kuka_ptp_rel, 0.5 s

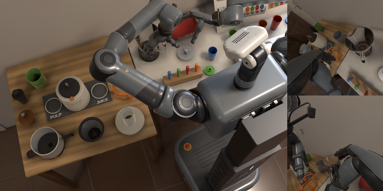R joints 67 83 -82 124 -114 3 -100, 455 -10 276, -9 82 -57, 98 19 12, 96, tips 17 -13 122, 29 106 123, 6 107 125, -18 107 121. L joints 104 64 -96 113 -82 92 -54, 421 113 280, -28 -23 -93, -40 -85 33, 96, tips 17 13 122, 29 -106 123, 6 -107 125, -18 -107 121. Torso joints 679. Base. Camera -264 427 1629, 36 -10 -93, -44 -89 -8

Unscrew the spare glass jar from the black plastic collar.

R: PTP_REL {A1 0.17, A2 0.03, A3 -0.13, A4 0.01, A5 0.07, A6 -0.02, A7 0.01}
L: PTP_REL {A1 11.70, A2 -0.98, A3 -10.89, A4 -1.49, A5 -1.84, A6 3.23, A7 9.08}
